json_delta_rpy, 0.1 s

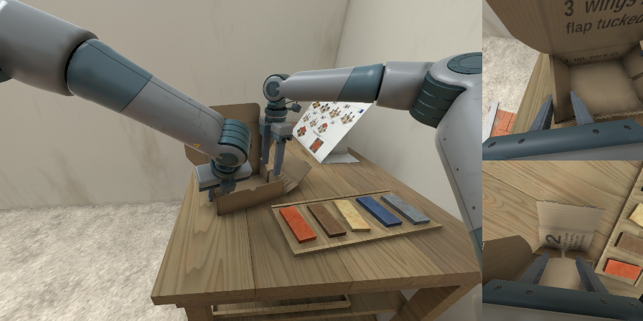R 650 -190 79, 0 1 -100, -97 -24 0, 68. L 565 -2 41, 49 13 -86, 26 -96 1, 40. Base. Head -8 28. Camera 143 -13 389, 87 -12 -48, -14 -99 0

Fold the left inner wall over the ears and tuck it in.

{"right": {"grip": 0.54}, "left": {"position": {"x": -1.3, "y": 3.6, "z": 1.3}, "rotation": {"roll": 0.0, "pitch": 0.2, "yaw": -0.1}, "grip": 0.17}}
